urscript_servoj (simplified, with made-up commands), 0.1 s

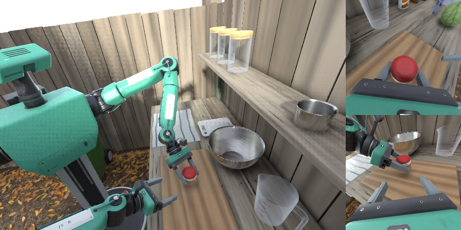R joints 90 18 -113 99 -4 -5 -88, 570 167 100, 21 90 -39, 97 -23 0, 92. L joints -61 126 33 123 19 -36 99, 608 278 79, 73 -19 -66, -25 -97 0, 62. Torso joints 656. Camera 887 -74 688, -58 61 -53, 77 63 -11
right: servoj([1.5766, 0.3093, -1.9803, 1.7317, -0.0641, -0.0838, -1.5335])
right: rq_move(42)
left: servoj([-1.0639, 2.2020, 0.5691, 2.1405, 0.3268, -0.6308, 1.7200])
left: rq_move(112)
set_torso([0.656])

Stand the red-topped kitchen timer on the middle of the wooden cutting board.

right: servoj([1.5277, 0.3153, -1.9482, 1.7279, -0.0879, -0.1159, -1.5510])
left: servoj([-1.0681, 2.2214, 0.5488, 2.1464, 0.2842, -0.6387, 1.7722])
left: rq_move(118)
set_torso([0.655])
